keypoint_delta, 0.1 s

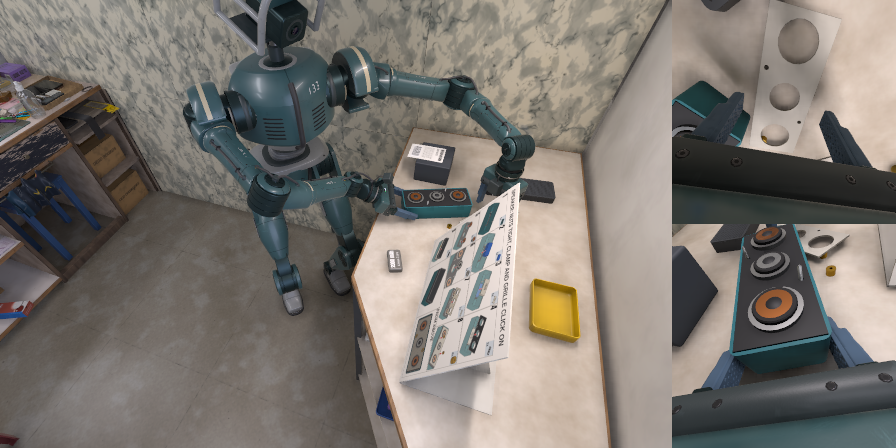R 187 813 800, 88 47 -1, -1 0 -100, 80. L 418 785 751, -5 100 -3, 53 0 -85, 86. Base. Camera 830, -4 74 67, 100 6 0

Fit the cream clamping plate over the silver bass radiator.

R500500500500500490500500510 L500503500500500501500501500 B500500500
